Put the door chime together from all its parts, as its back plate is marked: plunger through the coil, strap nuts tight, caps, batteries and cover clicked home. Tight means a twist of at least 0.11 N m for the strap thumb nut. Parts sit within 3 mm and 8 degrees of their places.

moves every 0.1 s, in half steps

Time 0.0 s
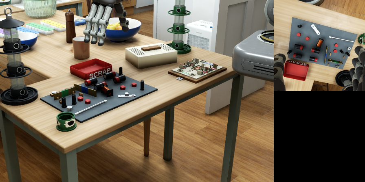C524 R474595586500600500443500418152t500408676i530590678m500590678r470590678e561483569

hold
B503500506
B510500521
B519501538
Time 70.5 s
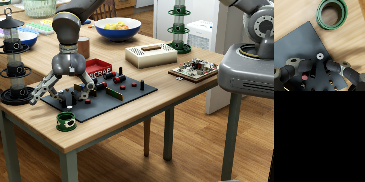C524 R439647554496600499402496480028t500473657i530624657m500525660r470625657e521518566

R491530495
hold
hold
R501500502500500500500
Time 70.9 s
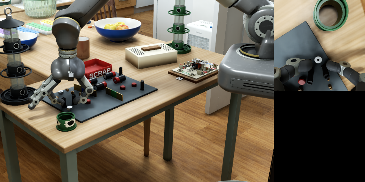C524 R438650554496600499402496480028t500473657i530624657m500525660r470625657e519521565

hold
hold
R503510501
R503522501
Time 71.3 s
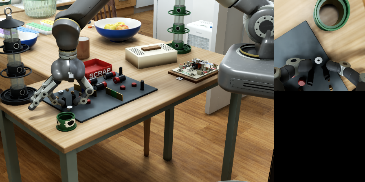C524 R439652555496600499402496480028t500473657i530624657m500525660r470625657e519521566

R501526502
R500522500
R500512500
hold
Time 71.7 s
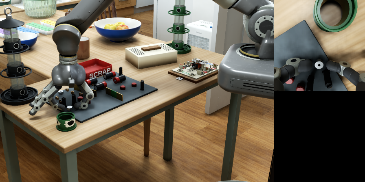C524 R439656555496600499402496480028t500473657i530624657m500525660r470625657e517524566

hold
Rt500505500m500496500
Rt500506500m500495500
hold
Rm500495500
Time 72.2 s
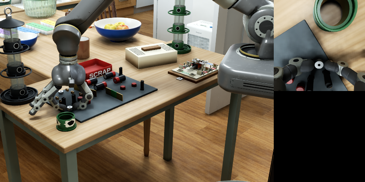C524 R439656555496600499402496480019t500478657i530624657m500520660r470625657e517524566

Rt500502500m500495500
Rt500502500m500495500
Rt500499500m500499499
Rt500502498i500496504m500495497r500498502
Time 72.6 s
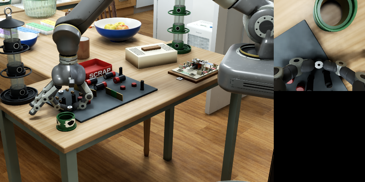C524 R439655555496600499402496480015t500478658i530624657m500517660r470625657e517524566

Rt500505497i500493506m500491495r500494505
Rt500506497i500493506m500489495r500490508
R500494500t500507497i500492506m500489495
R500474500t500508497i500492506r500492506
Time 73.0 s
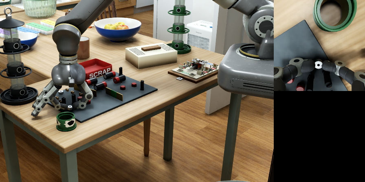C524 R439655555496600499402496480012t500479657i530616664m500515659r470615665e517523566

R504452505i500492506r500492505
R527434520500496500500i500492505r500492505
R552428540500494500500i500492505r500492505
R573448561500492500500i500493504r500492505
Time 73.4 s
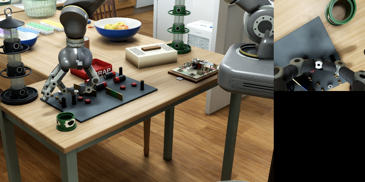C524 R446641561495600499403495477012t500480657i530606671m500515659r470606671e526513568

R587474574499490498500i500493504m500489495r500492505e564448547
R594492578499490498500
R595498577499488498500i500495502
R597500576499488498500
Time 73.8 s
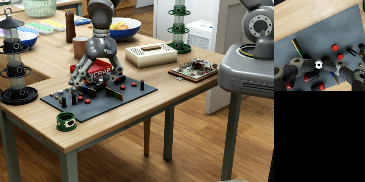C524 R467639578495600499405495469012t500480657i530599675m500515659r470599675e540502578

R595500577499488498500i500496501
R594500578501486497500i500496502
R593500576501486497500
R594500575499486498500
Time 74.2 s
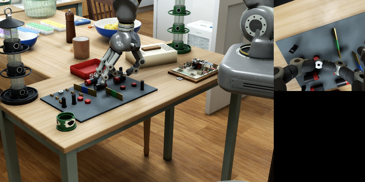C524 R488639595496600498409495458012t500480657i530595676m500515659r470599675e554496584

R595500577499486498500
R594500578500486500500
R593500576502486499500
R594500578501486497500
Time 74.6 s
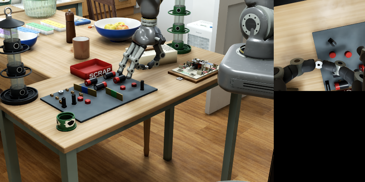C524 R510639612496600498414495448012t500480657i530594677m500515659r470599675e567492590

R595500577501488497500
R595500577500488500500
R594500575500486500500
R593500576501488497500
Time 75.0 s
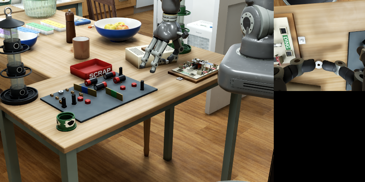C524 R528639628495600497420495441012t500480657i530594677m500515659r470599675e579491595

R593500576501488497500
R593500576502488499500
R593500576502490499500
R585502569499492498500
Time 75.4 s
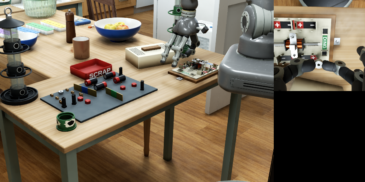C524 R552639647496600497426495433012t500480657i530594677m500515659r470599675e590491600

R573504558499494498500
R551514543502496499500
R529520524
R511514510502498499500
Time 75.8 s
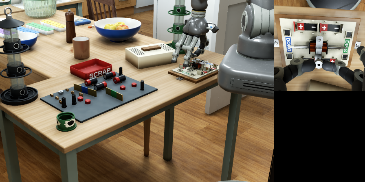C524 R562642655496600497428495431012t500480657i530594677m500515659r470599675e596494605

hold
hold
hold
R499502498
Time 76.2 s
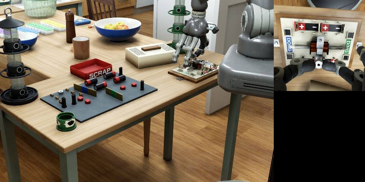C524 R562642655497600497428496431012t500480657i530594677m500515659r470599675e595495606

R499504498
R499506498
R497506499
R499506498
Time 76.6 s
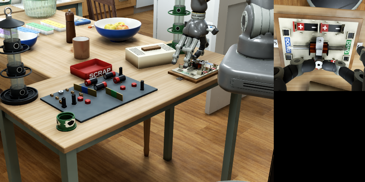C524 R561643654497600497428496431012t500480657i530594677m500515659r470599675e595495606

R500508500
R500508500
hold
R500502500
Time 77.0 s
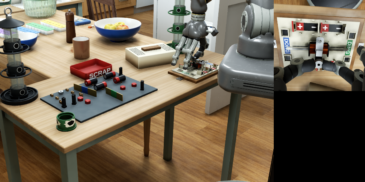C524 R561645654497600497428496431012t500480657i530594677m500515660r470599675e595496607

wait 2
Rt500506497m500492496
Rt500502499m500497499
Rt500499500m500501500
Rt500498500m500502500
Rt500496500m500503500
Rt500496500m500503500
hold
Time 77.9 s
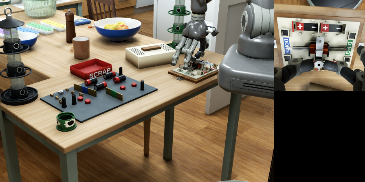C524 R561645654497600497428496431020t500476657i530594677m500520660r470599675e595496608

Rt500499500i500514493m500503500r500512493
Ri500519489r500515491
Rt500500501i500518489r500514491
Ri500515489m500501500r500510492
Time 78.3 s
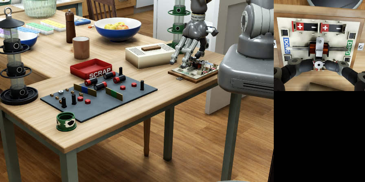C524 R561645654497600497428496431023t500475657i530613666m500522660r470613666e595496608

Ri500513490r500508493
Rr500510492
Ri500505496
hold
R502500499i500501499r500501499
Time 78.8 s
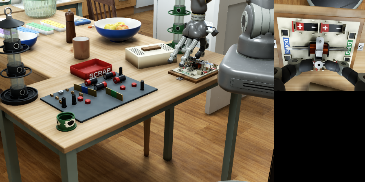C524 R561645654497600497428496431024t500475658i530623658m500522660r470624657e595496608

R513496499i500501499
R522494501
R518496509r500502498
R507498519
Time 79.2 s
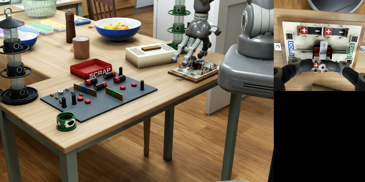C524 R565644655496600497428495431026t500475658i530624657m500525661r470623658e597495607

R495500527
R488500532m500495498
R489502538m500492498
R492502535m500490497
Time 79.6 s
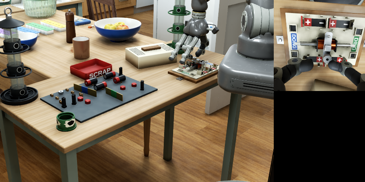C524 R563644659497600497428495431030t500475658i530624657m500529662r470623659e596497610

R479500503m500491497
R459500468m500497499
R455500455m500501501
R466500461m500503501
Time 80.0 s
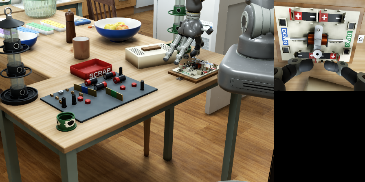C524 R555644657497600497428496431021t500475658i530624657m500520659r470623659e592497609

R498500472
R527500483
R539500484
R545504477
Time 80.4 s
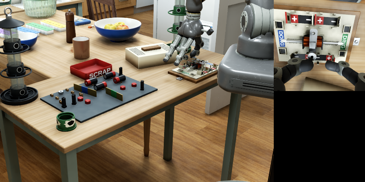C524 R556644655496600499429497430024t500475658i530624657m500523660r470623659e593495606

R550506484
R539504504
R520502524
R507502525
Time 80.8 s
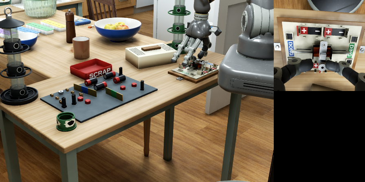C524 R564644654496600497428496431025t500475658i530624657m500523660r470623659e597495607

R497498526m500498500
R488500532m500495499
R490502540m500492498
R493502536m500490497
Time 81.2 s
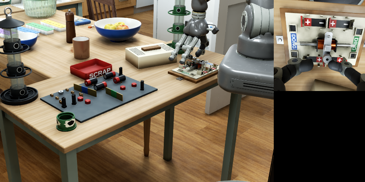C524 R563644659496600497428495431030t500475658i530624657m500529662r470623659e596497610

R479502503m500491497
R459500468m500497499
R455498455m500501501
R466500461m500503501
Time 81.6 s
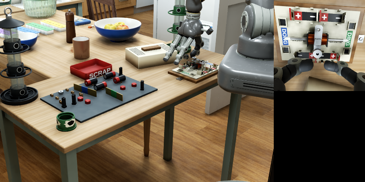C524 R555644657497600497428496431021t500475658i530624657m500520659r470623659e592497609

R498502472
R527500483
R539500484
R545504477
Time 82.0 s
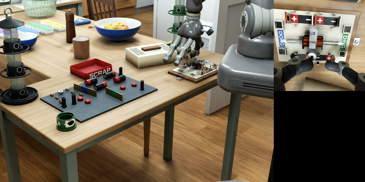C524 R556644655496600499429497430024t500475658i530624657m500522660r470623659e593495606

R550506484
R539504504
R520502524
R507502525
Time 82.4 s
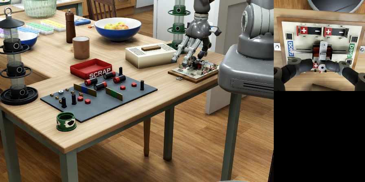C524 R564645654496600497428496431025t500475658i530624657m500523660r470623659e596495607

R497498526e506510517
R488500532m500495499
R490502540m500492498
R492502535m500490497
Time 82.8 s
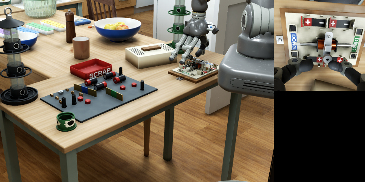C524 R562644661497600497428495431029t500475658i530624657m500528662r470623659e597498611

R479502503m500491497
R459500468m500497499
R455500455m500501501
R466498461m500502501
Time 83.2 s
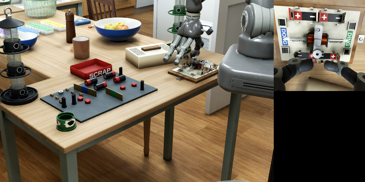C524 R555645657497600497428496431021t500475658i530624657m500520659r470623659e593497610

R498500472m500502501
R525500482
R538500482m500501500
R545504479
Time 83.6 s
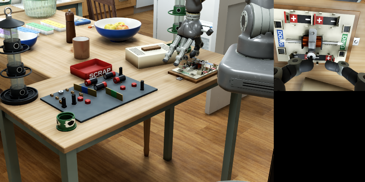C524 R556644655496600499429497429023t500475658i530624657m500522660r470623659e593495607

R550508484
R546506499
R522502523
R507502525
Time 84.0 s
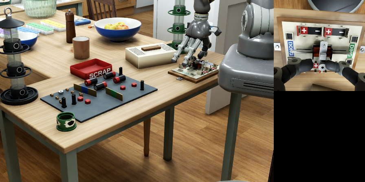C524 R565645655496600497428495431026t500475658i530624657m500524660r470623659e597496608

R497500526
R489500534m500495499
R490502540m500492499
R492502535m500490498
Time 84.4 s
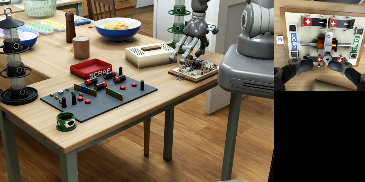C524 R563645660496600497428495431030t500475658i530624657m500529662r470623659e597498611

R479502503m500491497
R460500470m500497499
R455500455m500501500
R466498461m500503501
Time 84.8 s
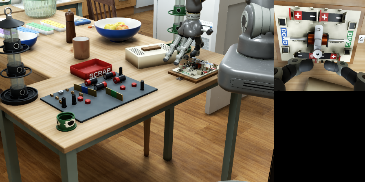C524 R555645657497600497428496431021t500475658i530624657m500520659r470623659e593497610

R498500472
R525500482
R538500482
R545504479
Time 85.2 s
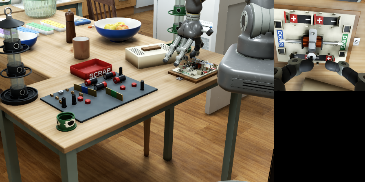C524 R556644655496600499429497429024t500475658i530624657m500522660r470623659e593495607

R550506484
R539504504
R520502524
R507502525
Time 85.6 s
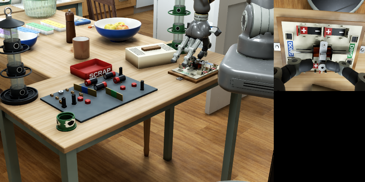C524 R564645655496600497428495431026t500475658i530624657m500524660r470623659e597496608

R497500526
R488502532m500495499
R490502540m500492498
R493502536m500490497
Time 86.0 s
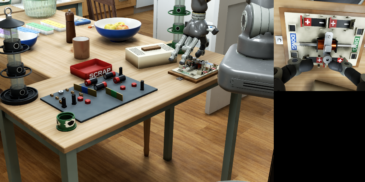C524 R562645661497600497428495431029t500475658i530624657m500528662r470623659e596498611

R479500503m500491497
R459498468m500497499
R455498455m500501500
R466500461m500503501
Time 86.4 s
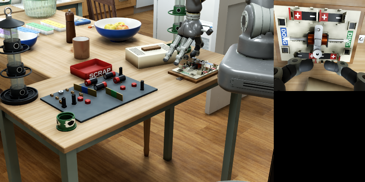C524 R555645657497600497428496431021t500475658i530624657m500520659r470623659e593497610

R498502472
R526500484
R540500492
R546502494
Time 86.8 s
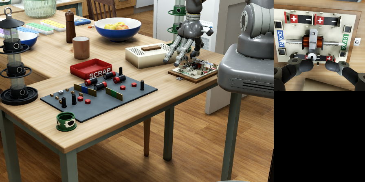C524 R557645655496600499429496430024t500475658i530624657m500522660r470623659e593496608

R536504488
hold
hold
hold
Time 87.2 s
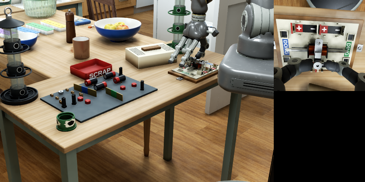C524 R561645653497600497428496431024t500475658i530624657m500522660r470623659e595495607

R511500506
R520498510
R516498515
R507500519
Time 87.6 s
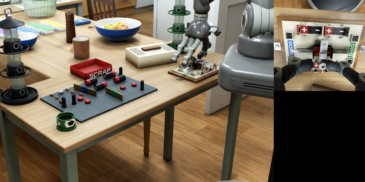C524 R564645655496600497428495431027t500475658i530624657m500525661r470623659e597496608

R497500526m500497499
R488500532m500494499
R489502538m500491498
R494502534m500490497
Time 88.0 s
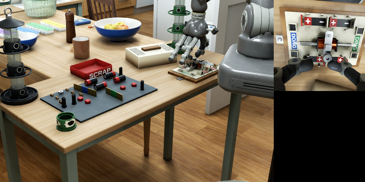C524 R562645660497600497428496431029t500475658i530624657m500528662r470623659e596498611

R478500501m500492497
R458500467m500499499
R455500455m500502501
R466498461m500503501
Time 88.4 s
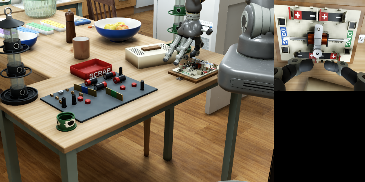C524 R555645657497600497428496431022t500475658i530624657m500520659r470623659e592497610

R498500472
R525500482
R537500485
R544502482
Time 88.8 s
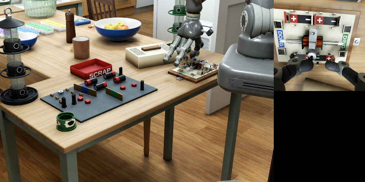C524 R556644655496600499429497430024t500475658i530624657m500522660r470623659e593495607

R551506496
R540504524
R500502542
R470500534499502498500
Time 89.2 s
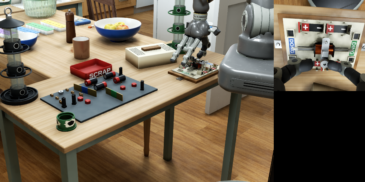C524 R563645658496600497428495431029t500475658i530624657m500528661r470623659e596497609

R477500506m500494499
R493500475
R493498457m500499500
R491500456
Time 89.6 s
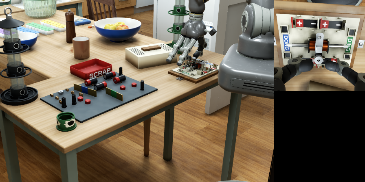C524 R559645654497600497428496431024t500475658i530625657m500522660r470623659e594496608

R508500474
R525504488
R530504517t500506498
R520502544
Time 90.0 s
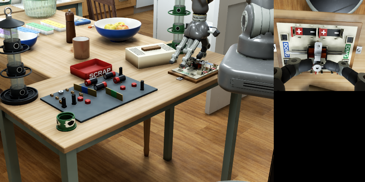C524 R563645653497600497428496431024t500475658i530625657m500522660r470623659e596495607

R492500544t500501500
R468498535m500497499
R477502506m500494498
R493502475
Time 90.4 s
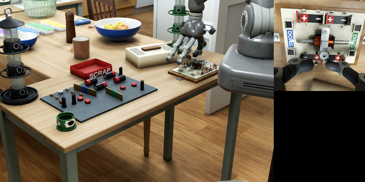C524 R560645659497600496428496431024t500476658i530625657m500523660r470623659e594498611

R493498457m500499500
R490498454
R507500472
R525502488t500504498
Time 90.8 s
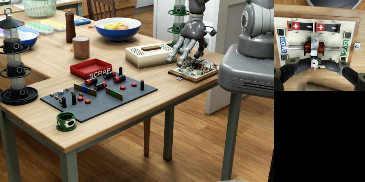C524 R559644653497600498428496431028t500471660i530625657m500522660r470623658e594495606

R530504517t500506498
R522502543
R492500544t500501500
R468498535
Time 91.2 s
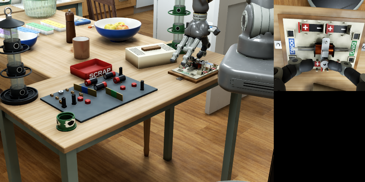C524 R564645656497600496428495431029t500476658i530625657m500528662r470623658e596497609

R475502507
R492502473m500498499
R495498456
R489498457
